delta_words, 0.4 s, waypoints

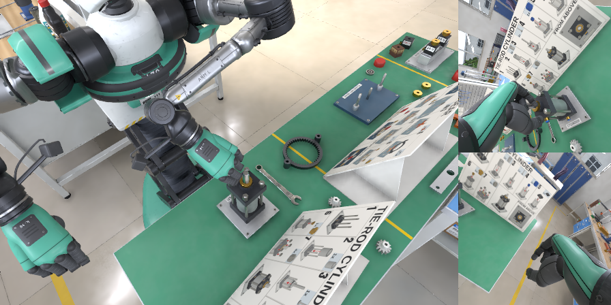R -325 519 168, -1 100 1, 71 2 -70, 10, tips 15 29 124, 15 64 125, 6 44 74, -10 40 66, -21 39 60. L -44 552 349, 27 93 26, -71 0 70, 11, tips 15 -28 124, 16 -65 126, 6 -43 74, -10 -40 66, -22 -39 60. Base. Camera 733, -6 80 60, 100 8 0

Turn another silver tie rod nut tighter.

R left 4 down 1 near 4 tipaway 0t500500500i500500500m500500500r500500499l500500500 L down 5 tipaway 0 open 1t500500500i500500500m499500501r500500500l500500500 B500500500
